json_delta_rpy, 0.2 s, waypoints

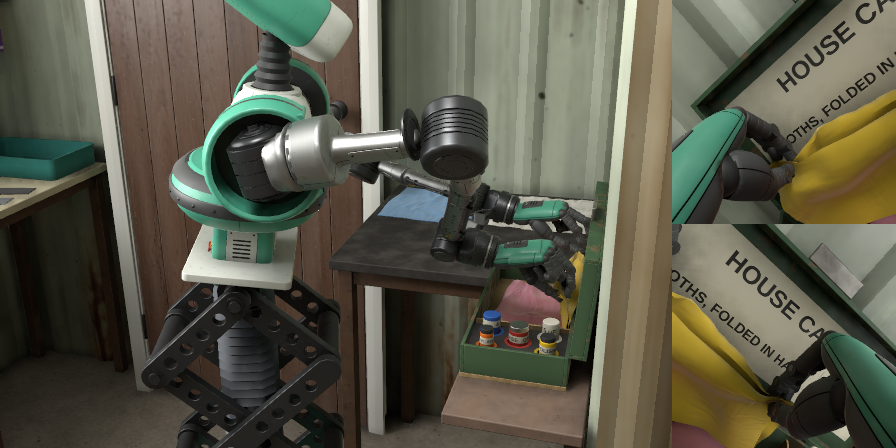R 548 -127 882, 60 -21 -77, 75 -18 64, 0, tips 14 33 124, 24 47 125, 7 48 125, -10 43 56, -22 42 51. L 615 49 885, 61 -22 -76, -70 32 -64, 3, tips 15 -48 122, 24 -61 126, 6 -71 124, -10 -43 56, -22 -42 51. Base. Camera 163 -1409 1487, -1 94 -34, 100 0 -3

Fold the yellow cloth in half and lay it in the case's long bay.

{"right": {"position": {"x": -2.9, "y": 0.8, "z": -8.6}, "rotation": {"roll": 0.2, "pitch": 1.0, "yaw": 0.0}, "thumb": {"thumb_x": 1.8, "thumb_y": 15.7, "thumb_z": -4.9}, "index": {"index_x": -2.8, "index_y": -7.7, "index_z": -3.3}, "middle": {"middle_x": -1.3, "middle_y": -6.3, "middle_z": -3.4}, "ring": {"ring_x": -0.2, "ring_y": 0.1, "ring_z": 0.0}, "little": {"little_x": 0.7, "little_y": -0.8, "little_z": 0.2}}, "left": {"position": {"x": -2.9, "y": 0.8, "z": -8.6}, "rotation": {"roll": 0.2, "pitch": 1.0, "yaw": 0.0}, "grip": 0.00, "thumb": {"thumb_x": 1.6, "thumb_y": -10.4, "thumb_z": -4.5}, "index": {"index_x": -1.1, "index_y": 9.3, "index_z": -3.4}, "middle": {"middle_x": 0.0, "middle_y": 0.5, "middle_z": -0.6}, "ring": {"ring_x": -0.1, "ring_y": 0.3, "ring_z": -0.1}, "little": {"little_x": 0.6, "little_y": 0.6, "little_z": 0.1}}}
